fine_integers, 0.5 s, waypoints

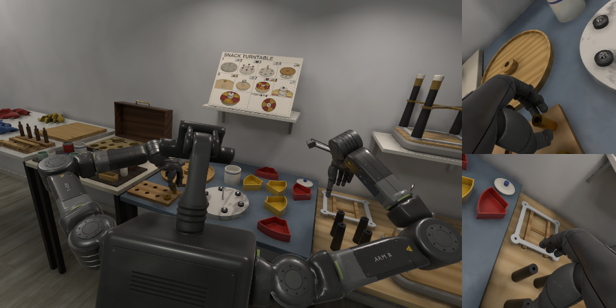R 539 -388 194, 0 0 -100, 92 -39 0, 96, tips 15 -12 123, 21 106 124, 4 106 125, -13 107 122, -28 104 102. L 603 238 52, 1 0 -100, -98 18 -1, 24, tips 15 -27 125, 24 -66 125, 7 -66 125, -10 -40 66, -21 -39 59. Base. Camera -282 -138 594, 92 14 -37, 18 -98 8
53932,-38844,19387,26195,17303,56,9600,1499,-1203,12307,2110,10565,12424,397,10633,12533,-1253,10669,12163,-2813,10436,10223,60296,23800,5185,-20026,24117,-16,2378,1527,-2705,12467,2397,-6571,12535,657,-6594,12533,-954,-4030,6574,-2094,-3907,5941,0,0,0

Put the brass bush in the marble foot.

53942,-38859,19361,26198,17304,50,9600,1492,-1200,12307,2113,10562,12425,393,10631,12533,-1256,10666,12164,-2816,10434,10224,60311,23802,5193,-20019,24117,-15,0,1534,-3480,12470,2401,-5621,12543,657,-5639,12540,-958,-4040,6541,-2161,-3922,5911,1,-23,3
